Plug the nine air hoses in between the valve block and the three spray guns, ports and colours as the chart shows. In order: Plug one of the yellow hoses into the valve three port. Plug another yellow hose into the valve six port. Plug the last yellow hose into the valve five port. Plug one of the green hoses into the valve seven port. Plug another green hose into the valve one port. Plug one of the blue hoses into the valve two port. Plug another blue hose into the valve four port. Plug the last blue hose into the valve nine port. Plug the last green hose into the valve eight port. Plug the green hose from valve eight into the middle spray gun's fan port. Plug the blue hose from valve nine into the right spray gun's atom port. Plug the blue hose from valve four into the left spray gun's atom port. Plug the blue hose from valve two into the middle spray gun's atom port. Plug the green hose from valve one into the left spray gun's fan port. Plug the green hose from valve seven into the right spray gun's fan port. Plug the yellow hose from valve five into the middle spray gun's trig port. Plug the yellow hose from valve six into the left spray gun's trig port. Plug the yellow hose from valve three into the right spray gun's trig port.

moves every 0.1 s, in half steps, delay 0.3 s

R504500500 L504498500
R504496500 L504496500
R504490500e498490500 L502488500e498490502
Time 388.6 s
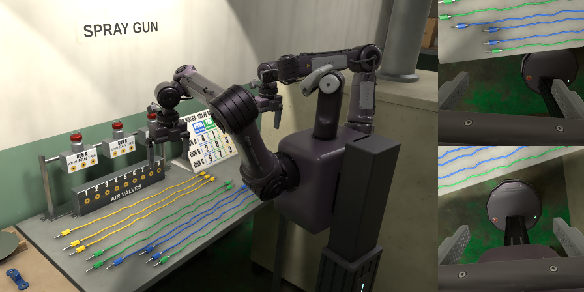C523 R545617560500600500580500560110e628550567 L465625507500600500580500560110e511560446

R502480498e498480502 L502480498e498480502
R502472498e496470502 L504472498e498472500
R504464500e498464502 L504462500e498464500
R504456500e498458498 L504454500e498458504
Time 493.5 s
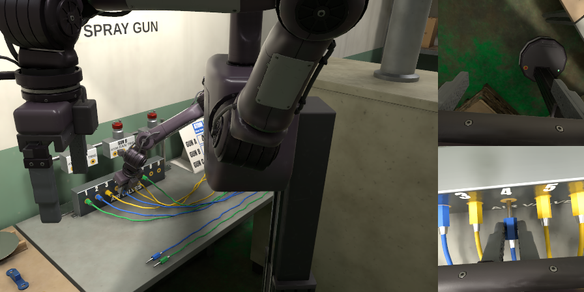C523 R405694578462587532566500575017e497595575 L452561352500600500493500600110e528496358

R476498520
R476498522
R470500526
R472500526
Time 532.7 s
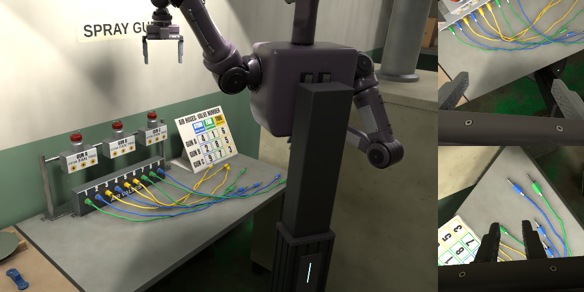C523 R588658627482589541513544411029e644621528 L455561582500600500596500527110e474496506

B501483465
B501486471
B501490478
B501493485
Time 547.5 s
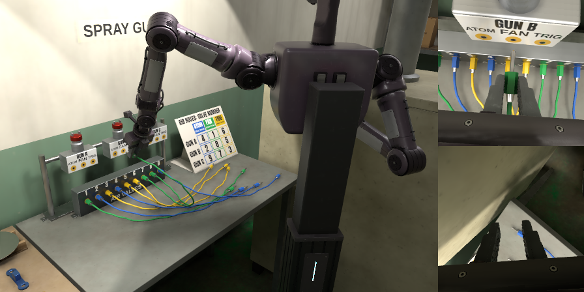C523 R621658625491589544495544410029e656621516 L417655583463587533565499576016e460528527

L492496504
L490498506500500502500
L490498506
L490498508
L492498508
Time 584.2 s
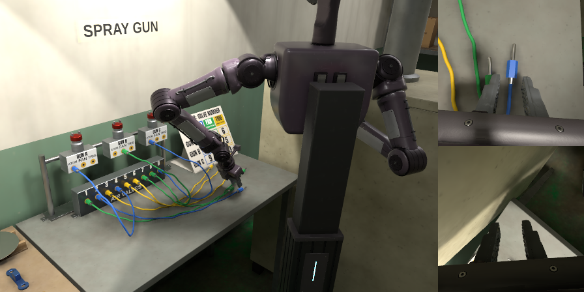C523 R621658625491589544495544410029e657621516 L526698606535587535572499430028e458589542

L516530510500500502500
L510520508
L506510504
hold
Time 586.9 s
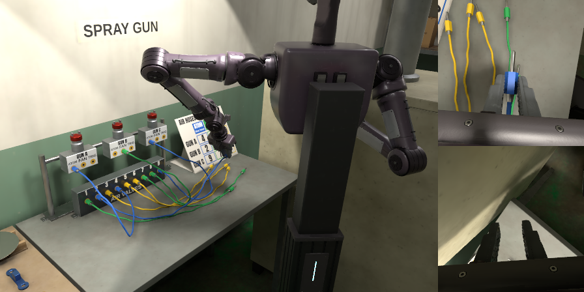C523 R621658625491589544495544410029e657621516 L512664612525587543586501449016e452556543

L426440525500464500500
L424446515500462500500
L422454501500462500500
L418460487500462502500
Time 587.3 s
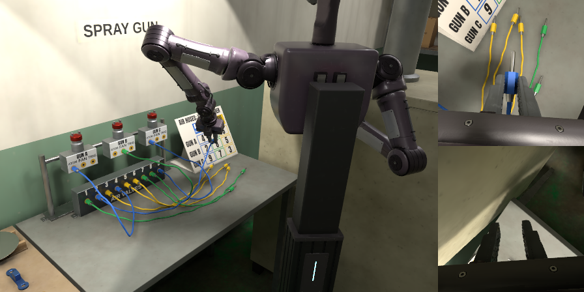C523 R621658625491589544495544410029e657621516 L496650619512587548597500475016e454539542

L414470469500464502500
L412480453500464500500
L411488441500464500500
L413494433500466502500
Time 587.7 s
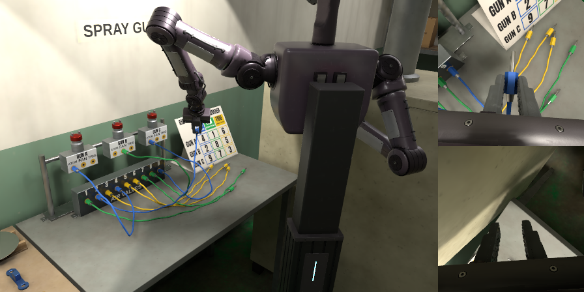C523 R621658625491589544495544410029e657621516 L481642619500587550600500501016e460525538

L415496429500468502500
L415498429500468500500
L415498429500468500500
L415500427500468500500
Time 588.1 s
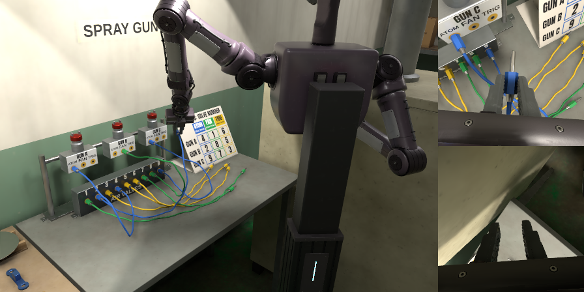C523 R621658625491589544495544410029e657621516 L458639605484587547595500530016e467516532

L415498425500468502500
L415498425500468502500
L417500427500468500500e500500496
L419506433500468500500e492508500
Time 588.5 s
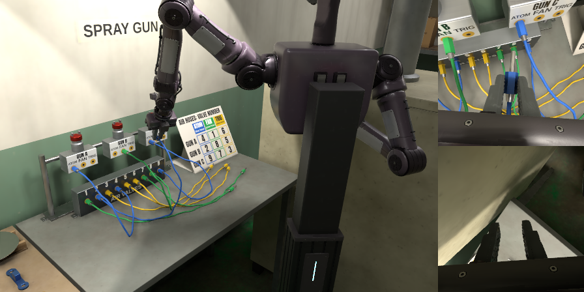C523 R621658625491589544495544410029e656621516 L439639590474587543585500553016e470512527

L428524451498474500500
L438540471498482502500
L456550492500490502500
L472552506
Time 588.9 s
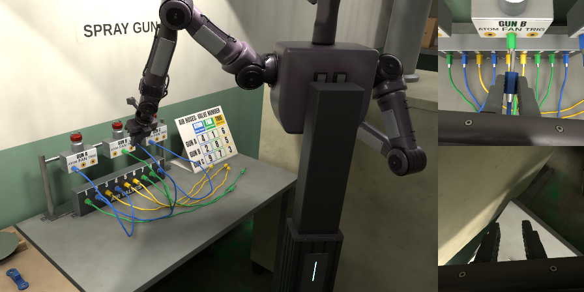C523 R621658625491589544495544410029e656621516 L422640577465587536572500569016e471512526

L486544510500498500500
L492530508
L498514504
hold
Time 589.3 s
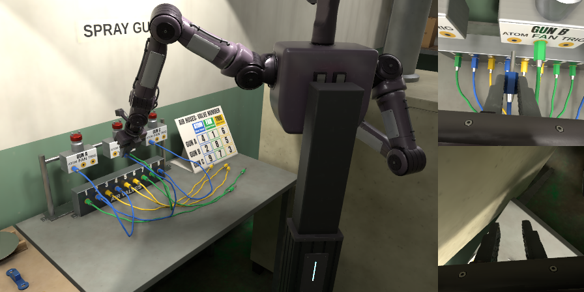C523 R621658625491589544495544410029e656621516 L411650574462587533566500575016e463522528

hold
hold
L498496502
L492496506
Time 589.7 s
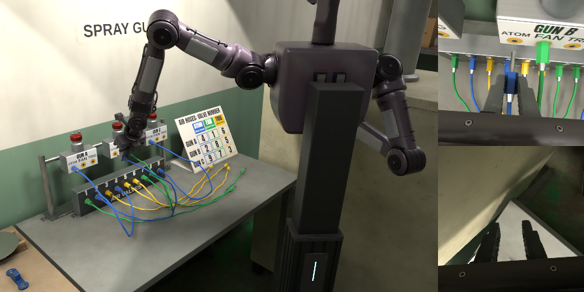C523 R621658625491589544495544410029e656621516 L410655576462587532565500576016e461526529

L492498506
L492498506
L492496508502502500500
L492496508
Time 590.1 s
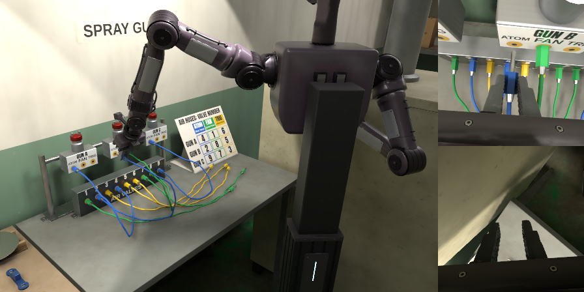C523 R621658625491589544495544410029e656621516 L409655577462587532565500576016e461527529

L492498508500500500500
L488498510
L484498512
L484498514
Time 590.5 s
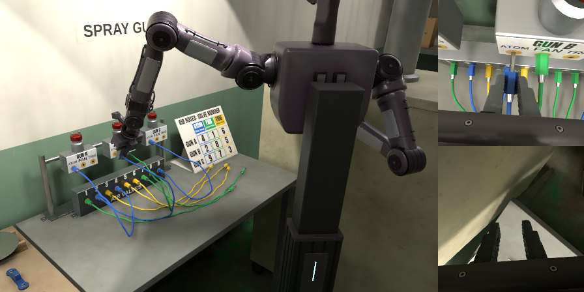C523 R621658625491589544495544410029e656621516 L407655578463587533566500575016e460528530

L480498516
L478498518
L474498520
L468498526
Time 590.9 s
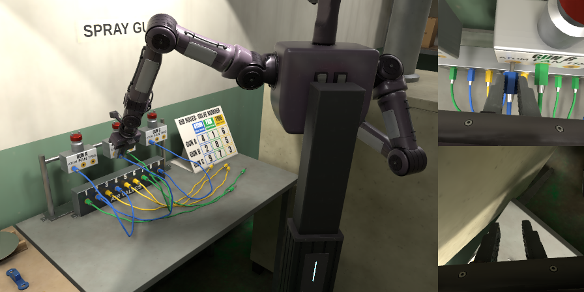C523 R621658624491589544495544410029e656621516 L404655581463587532566500576016e459530530

L464498528
L464498526
L476498518
L478498516
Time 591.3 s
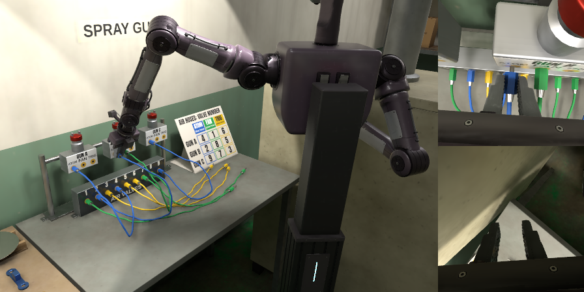C523 R622658624490589545495544410029e657621516 L403655582464588532566500576016e458532531

L484498512
L492496506
L498496500
L504496496
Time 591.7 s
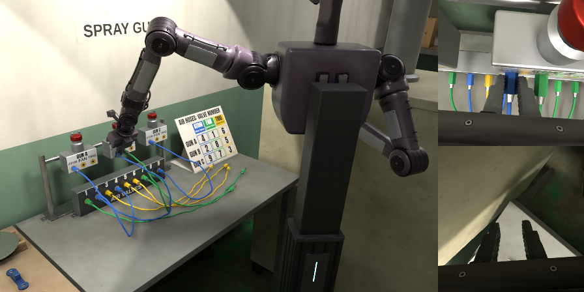C523 R622658624490589545495544410029e657621516 L402655583464588531566500575016e458532532

L506496496
hold
hold
L506496496502500500512
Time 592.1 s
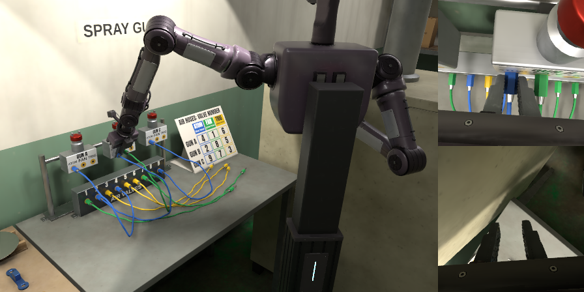C523 R620658625491589544495544410029e657621516 L402655583463587532566500575016e458531531

hold
hold
L506496494500500502500
hold
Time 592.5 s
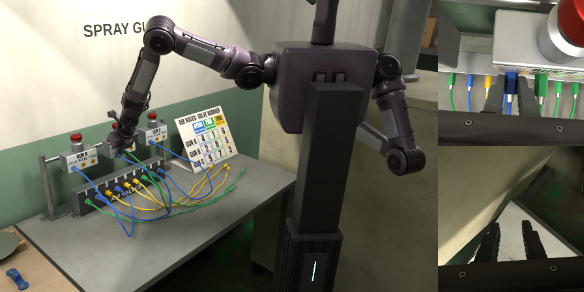C523 R620658625491589544495544410029e656621516 L402655583463587533565500576016e458531531

hold
L502498498
L510488492
L522472482
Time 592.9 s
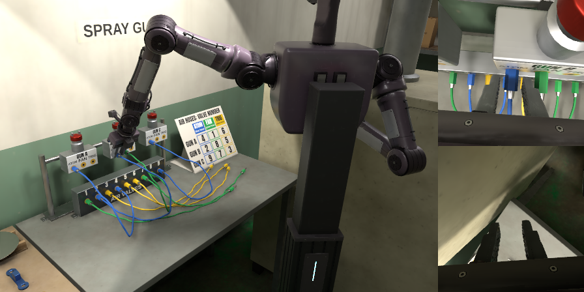C523 R621658624491589544495544410029e656621516 L402655582462587533565500576028e459530531

L538456470
L554444462500502500500
L572440473500508500500e546434484
L586446497502514500500e546440490
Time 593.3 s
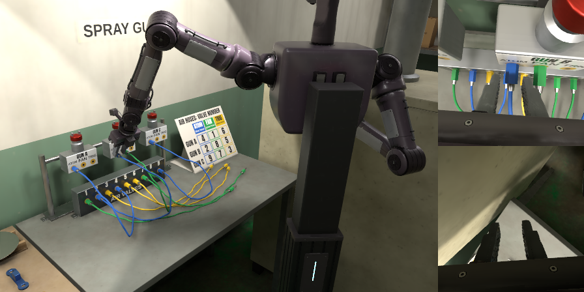C523 R620658625491589544495544410029e656621516 L404652581462587533565500576028e460527529

L592468529500522500500
L593488557500528500500
L591498569500532498500
L589498573500532498500
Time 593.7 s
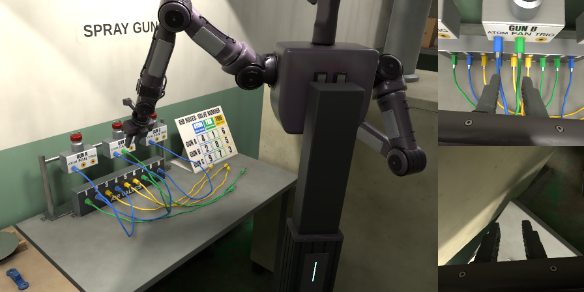C523 R621658624491589544495544410029e656621516 L421639576464586536571500571028e470514525

L591498571500532500500
L593498569500532500500
L593498569500530500500
L591498569500530500500e478522524
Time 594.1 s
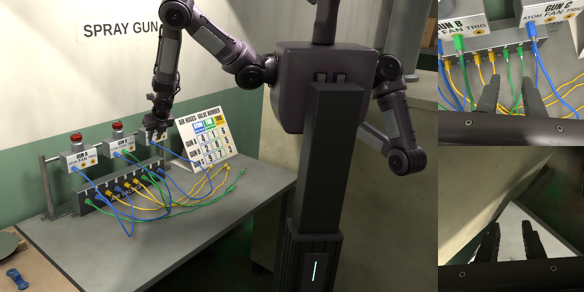C523 R621658625491589544495544410029e657621516 L441639592474587543585500552028e471512527

L595502569500532500500e472528528
L595506565500534500500
L594514553502536500500
L594524539502536498500
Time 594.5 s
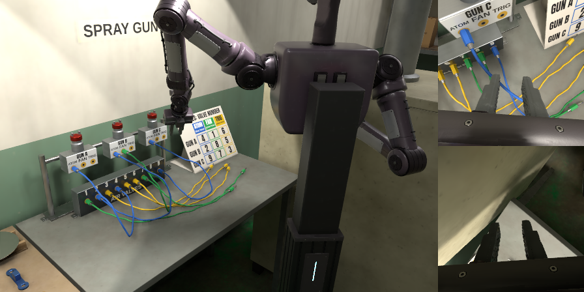C523 R621658625491589544495544410029e656621516 L461639607485587547595500530028e467515530

L590536521500536498500
L586546505500538500500
L580556489502538500500
L576564475500538500500
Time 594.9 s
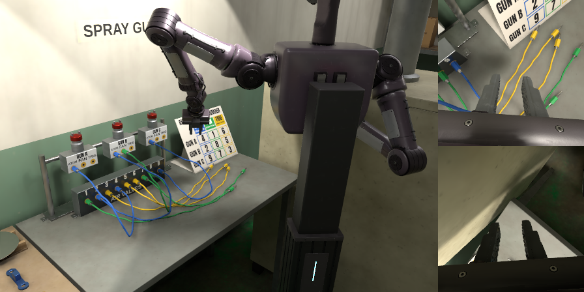C523 R621658625491589544495544410029e657621516 L481643618499587550600500504028e460526536

L572568467500538500500
L572572463500538500500
L570576463500538500500
L564582465500536500500
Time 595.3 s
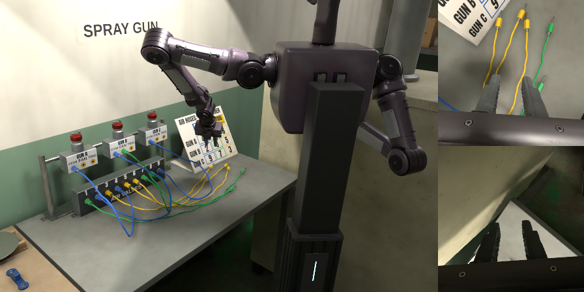C523 R621658625491589544495544410029e657621516 L498657616513587548597500475028e454541541

L552590472502530500500
L540598478500522500500
L524592486500514500500
L510580492500508500500
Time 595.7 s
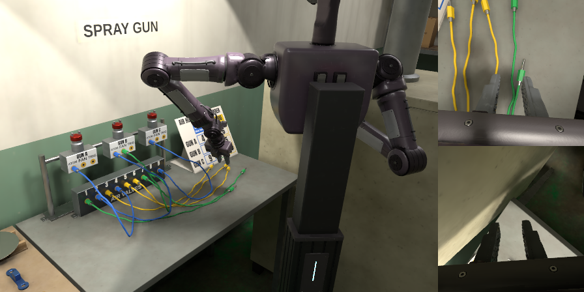C523 R621658625491589544495544410029e657621516 L512675608526587543586500449028e452559543

L504558496500504500500
L502538498
L502518498500502502500
hold
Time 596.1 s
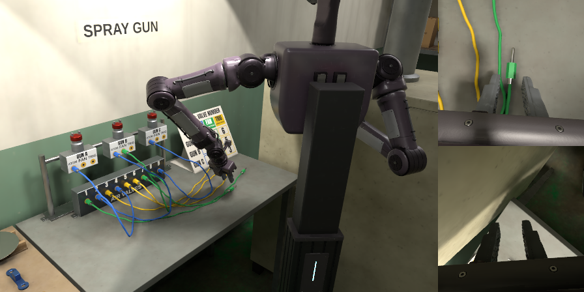C523 R621658625491589544495544410029e657621516 L517694606530586540581499441028e455579542

L502498500500500500500
hold
L502500500500500500496
L506508504
L512520508500498500500
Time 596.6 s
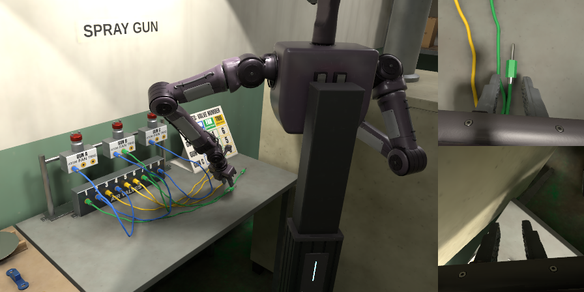C523 R621658625491589544495544410029e657621516 L517698606530587540580500440028e456583542

L516530512
L518534514
L514530514
L510522510
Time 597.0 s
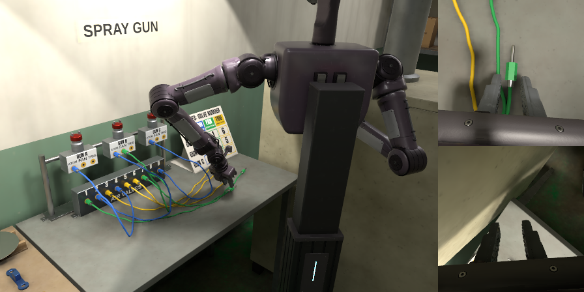C523 R621658625491589544495544410029e657621516 L518700607530587540580500441024e457586542

L506510504
L502506498500500500476
hold
hold
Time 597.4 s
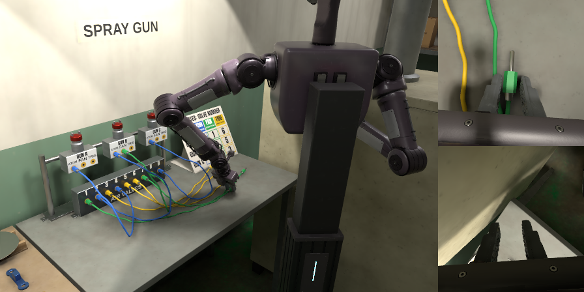C523 R621658625491589544495544410029e657621516 L521707610530586540581500441024e461594543

hold
hold
hold
hold
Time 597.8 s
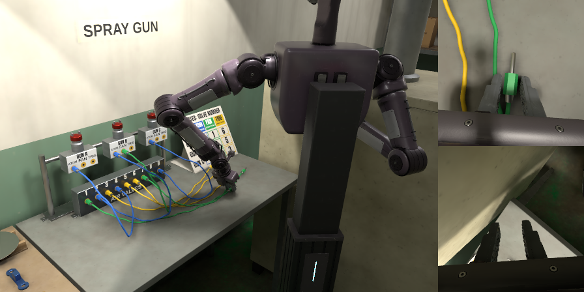C523 R621658624491589544495544410029e657621516 L521707610530586541581500441024e461594543

hold
L502488494
L500468490498498500500
L494440492
L490418488500498500500
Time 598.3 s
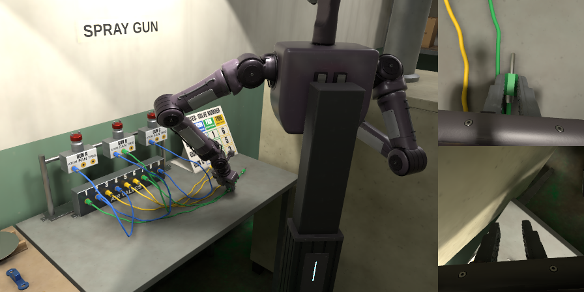C523 R621658625491589544495544410029e657621516 L520707611530586541581500441016e461594543

L486402488500496500500
L482396490500492500500
L470396500500486500500
L458400510500482500500
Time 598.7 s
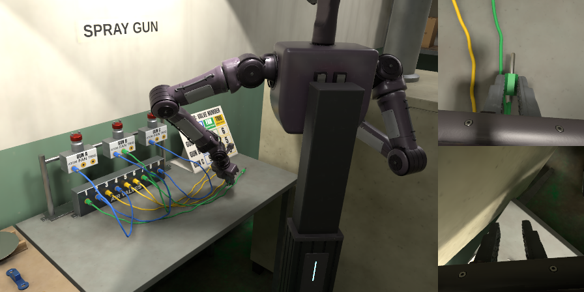C523 R621658625491589544495544410029e657621516 L519695609529587541581500442016e456584543

L444406523502476500500
L436414531500470500500
L430418535500468500500
L428420533500468500500
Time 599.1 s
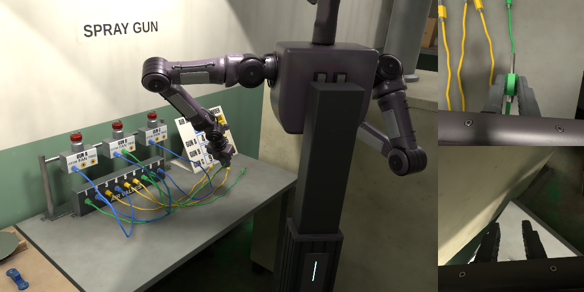C523 R621658625491589544495544410029e657621516 L512673609525587543587500450016e452560543

L422424527500466500500
L416428515500464500500
L410438495502464500500
L406450475502464500500
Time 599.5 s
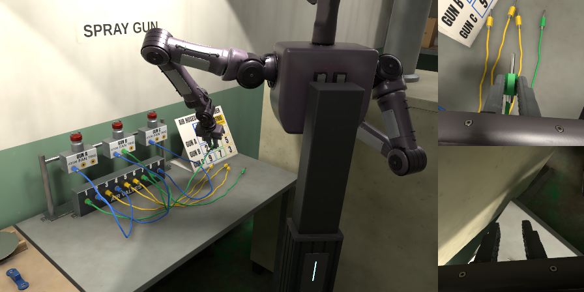C523 R621658625491589544495544410029e657621516 L496654616514587548596500472016e454539542

L406466455500468500500
L409482439500470500500
L413492429500472502500
L415496425500474502500
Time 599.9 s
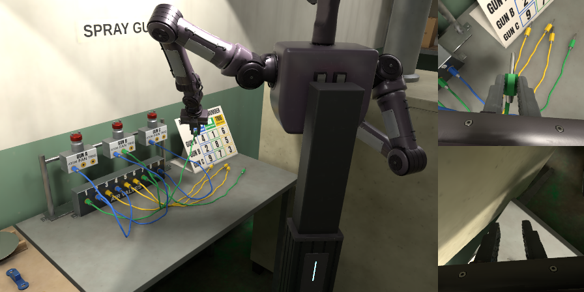C523 R621658625491589544495544410029e657621516 L476641616501586550600500499016e462521536

L417498423500476500500
L419500423500476500500
L417500421500474502500
L417498421500474502500
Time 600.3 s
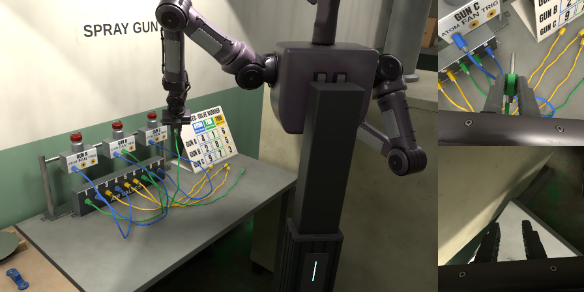C523 R621658625491589544495544410029e656621516 L459639604491586549598500518016e469513530

L419498423500474500500
L419498423498476500500
L417498423498476500500
L417498423500474500500e494510494
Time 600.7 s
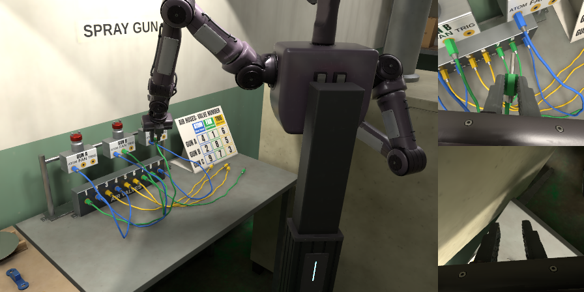C523 R621658625491589544495544410029e656621516 L438639585480586547592500539016e472511526

L419498421500474502500
L419498421500476502500
L419500423500476500500
L419502425500476500500
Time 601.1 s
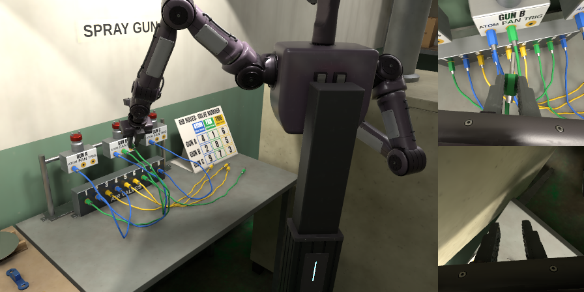C523 R621658625491589544495544410029e656621516 L419639569473587542583499556016e472512523

L425518441500478502500
L434534463498482502500
L450548488498490500500
L466552506500496500500
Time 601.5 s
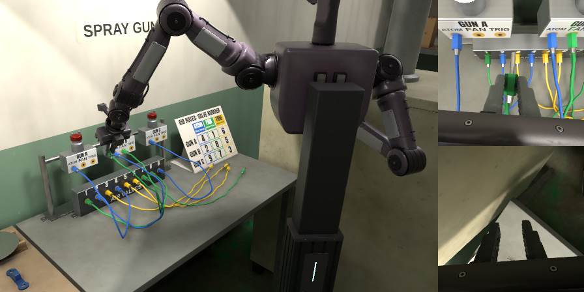C523 R621658624491589544495544410029e656621516 L401639552465587536571499570016e469517521

L480544512500498502500
L490530510
L498514504
hold
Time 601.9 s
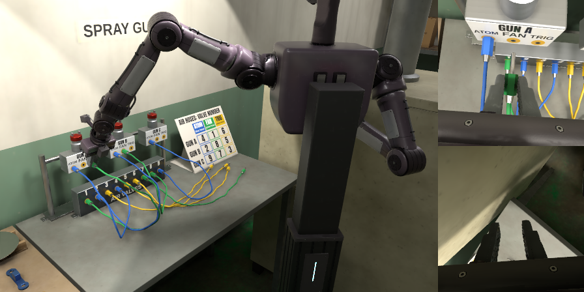C523 R621658624491589544495544410029e656621516 L389648547463587533565499576016e462528522

hold
hold
L498498504498500496500
L494500506494502492500
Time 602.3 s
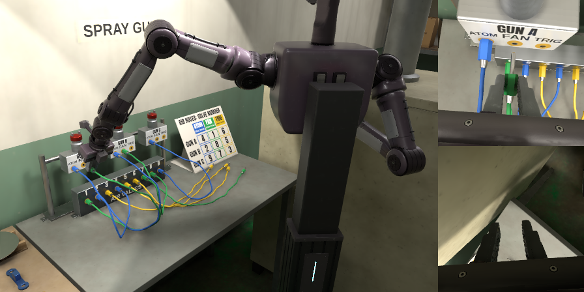C523 R621658625491589544495544410029e656621516 L387654549462586533565500576016e460532523

L494500506494502492500
L492498508496500496500
L492498508498500498500
L492498508
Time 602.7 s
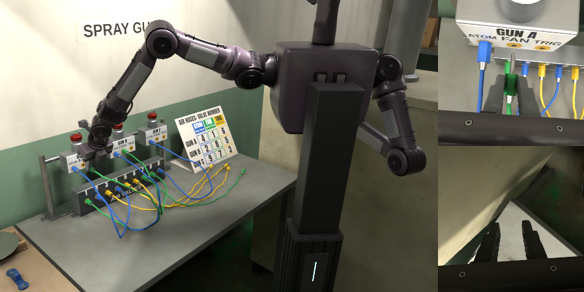C523 R621658624491589544495544410029e656621516 L386654550464588531565500576016e459533524

L494498506
L494498506
hold
hold
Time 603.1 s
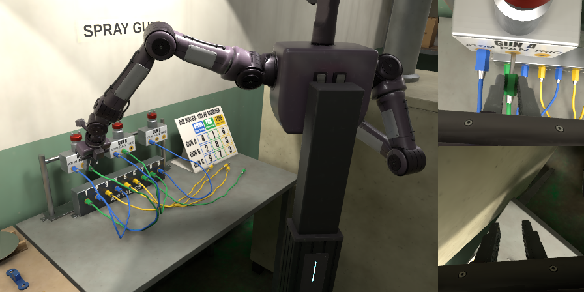C523 R621658625491589544495544410029e656621516 L384654552467590529566499576016e458534526

hold
hold
hold
hold
L504496500
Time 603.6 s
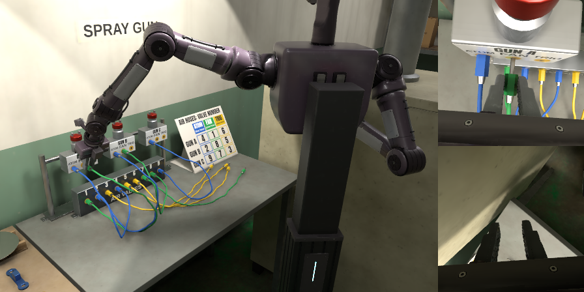C523 R621658624491589544495544410029e656621516 L383654553467590529565500576016e458535526

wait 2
L494498506
L486498514
L482498518
L476498522
L476498522
L470496526
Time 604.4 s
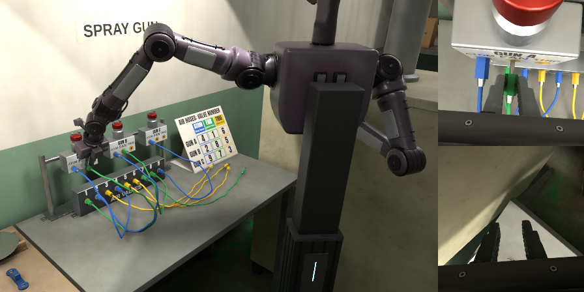C523 R621658624491589544495544410029e656621516 L382654554467590529565500576016e458536527

L468496528
L476496522
L480496518
hold
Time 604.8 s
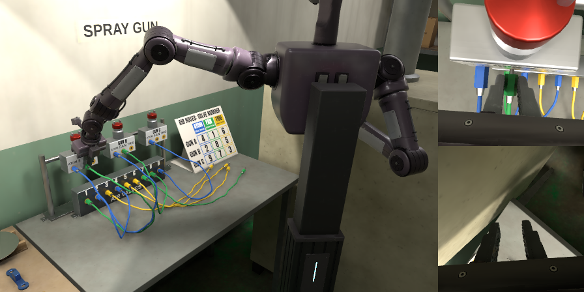C523 R621658624491589544495544410029e657621516 L380654556469591528565499576016e456539528

L486496512
L494496506
L500496502
L506496498
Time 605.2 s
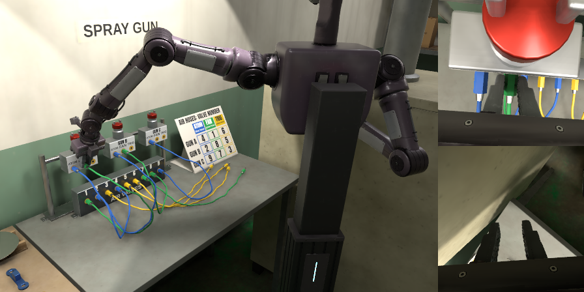C523 R621658624490589545495544410029e657621516 L378654557469591528565499576016e456539529

L508496498
hold
hold
L508496498502500500512
